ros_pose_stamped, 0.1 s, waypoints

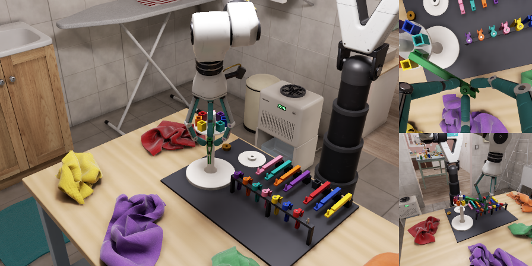R 661 -72 226, -11 -8 -99, 75 65 -13, 21, tips 0 -17 199, 14 8 199, -14 8 199. Base. Camera 1308 514 803, -61 -58 -54, -69 72 0
pose: {position: {x: 0.6607, y: -0.0722, z: 0.2265}, orientation: {x: -0.413, y: -0.908, z: 0.058, w: 0.034}}
gripper: {position: 0.0209}
thumb: {thumb_x: 0.0000, thumb_y: -0.0171, thumb_z: 0.1991}
index: {index_x: 0.0145, index_y: 0.0083, index_z: 0.1991}
middle: {middle_x: -0.0145, middle_y: 0.0084, middle_z: 0.1989}
base: {forward: 0.0000, left: 0.0000, turn_left: 0.000}

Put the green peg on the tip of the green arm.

pose: {position: {x: 0.6616, y: -0.0725, z: 0.2396}, orientation: {x: -0.413, y: -0.908, z: 0.058, w: 0.034}}
gripper: {position: 0.0436}
thumb: {thumb_x: 0.0000, thumb_y: -0.0281, thumb_z: 0.1991}
index: {index_x: 0.0245, index_y: 0.0143, index_z: 0.1991}
middle: {middle_x: -0.0242, middle_y: 0.0140, middle_z: 0.1999}
base: {forward: 0.0001, left: 0.0001, turn_left: 0.000}
